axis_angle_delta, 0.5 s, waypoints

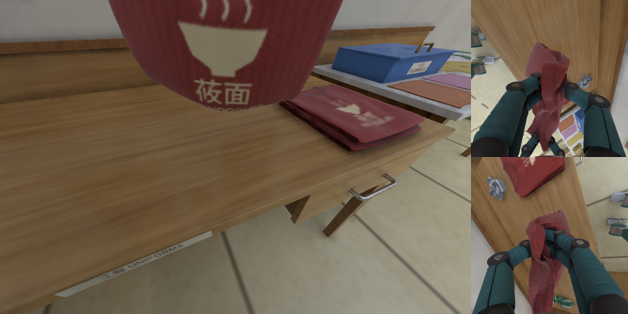R 395 -91 1195, 42 -1 -91, -91 -1 -42, 0, tips 0 -21 143, 12 -4 145, -12 -6 143. L 401 89 1223, 42 0 -91, 91 -1 42, 3, tips 0 20 144, 12 -1 146, -12 0 145. Base. Head 0 42. Camera 192 0 1051, 74 0 -67, 0 -100 0

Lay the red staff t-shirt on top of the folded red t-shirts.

right position: 0.0 0.0 0.0; thumb: 0.0 2.2 -1.0; index: 0.0 -1.5 -1.0; middle: 0.0 -1.3 -0.8
left position: 0.1 0.0 0.0; rotation: -0.12 -0.43 0.90 0.1; gripper: 0.0; thumb: 0.0 -2.4 -1.1; index: 0.0 1.9 -1.1; middle: 0.0 1.8 -1.0
base: 2.2 -8.7 3.4
